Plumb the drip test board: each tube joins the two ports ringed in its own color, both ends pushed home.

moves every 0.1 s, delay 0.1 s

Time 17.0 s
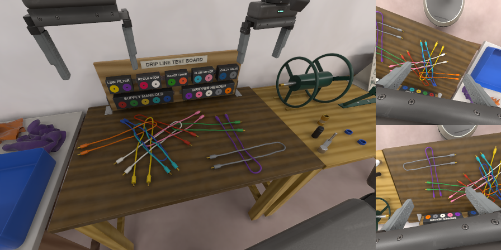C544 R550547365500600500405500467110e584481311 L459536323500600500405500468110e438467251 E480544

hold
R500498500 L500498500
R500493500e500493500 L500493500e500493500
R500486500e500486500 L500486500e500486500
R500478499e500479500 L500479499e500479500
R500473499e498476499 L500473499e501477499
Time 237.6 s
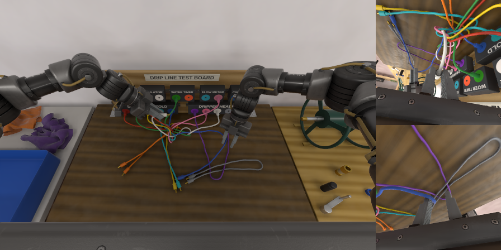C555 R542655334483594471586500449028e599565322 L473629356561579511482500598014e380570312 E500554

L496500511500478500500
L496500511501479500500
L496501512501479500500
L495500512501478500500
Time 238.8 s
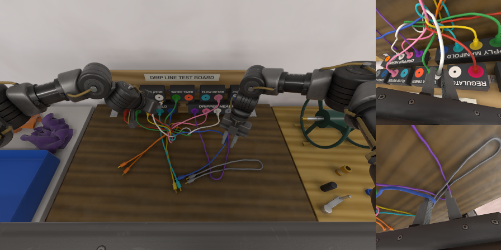C555 R542655334483594471586500449028e599565322 L468629369531577556413500549014e387573316 E500554

L496500511501479500500e524491516
L496501511500478500500e528489518
L495504513500478500500
L495509515500479501500
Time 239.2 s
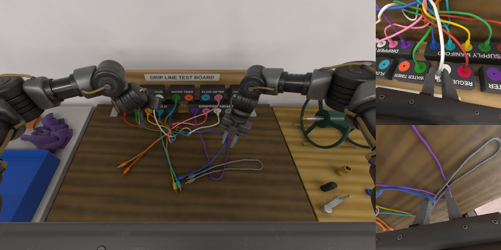C555 R542655334483594471586500449028e600565323 L467630373517576562403500526014e394570320 E500554

L497517516501483501500
L498524517500488500500
L499524514500494500500e507519498
L499518510
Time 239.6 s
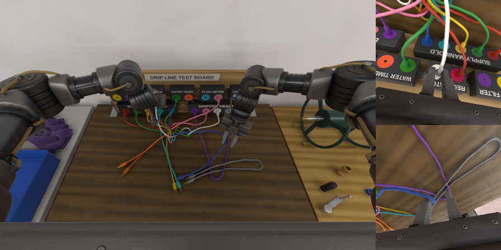C555 R542655334483594471586500449028e599565322 L465637380501577564400500501014e404575324 E500554

L500510504
hold
hold
hold
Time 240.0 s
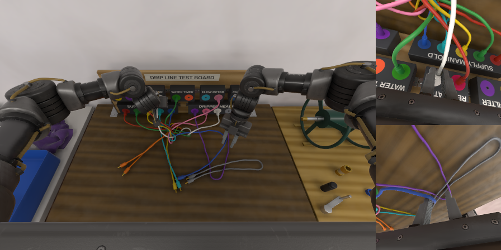C555 R542655334483594471586500449028e600565323 L465640382500576565400500501014e405577323 E500554

hold
L500500501
L500501503
L500501506
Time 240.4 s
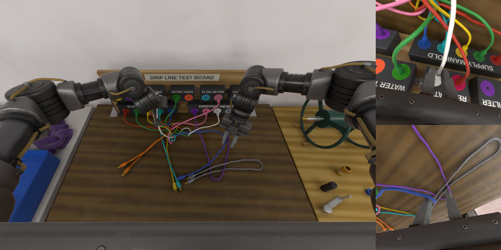C555 R542655334483594471586500449028e599565322 L465640382500576565400500501014e404577323 E500554

L500501507
L500500509
L500500509
L499500509
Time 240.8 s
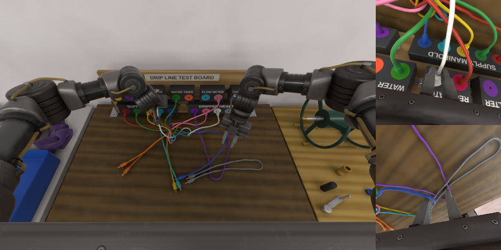C555 R542655335483594471586500449028e599565323 L466641385500577564400500501014e405577324 E500554

hold
hold
hold
L499500507501499500500
L499500512502499500500
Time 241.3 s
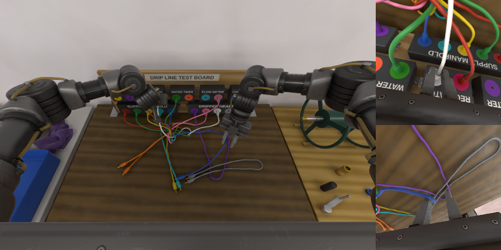C554 R542655335483594471586500449028e599565323 L466641386501577564400500501014e405577324 E500554

L499501515503499500500
L499501518
hold
hold
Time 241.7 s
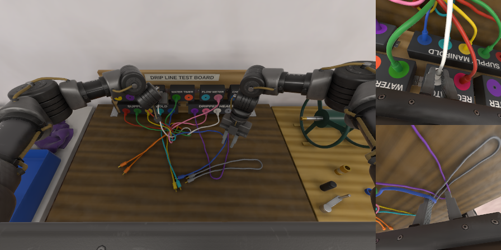C554 R542655335483594471586500449028e599565324 L466641389500576565400499501014e406577325 E500554

L499500513
hold
hold
L499500506
L500500500
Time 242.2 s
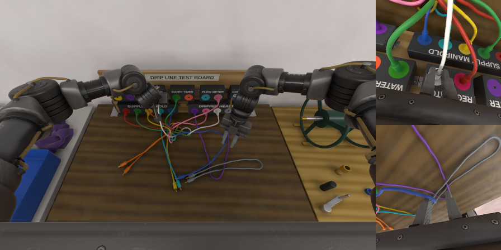C554 R542655335483594471586500449028e599565324 L466641389500576565400499501014e406577325 E500554

L500500499503500499500
L500500499
hold
hold
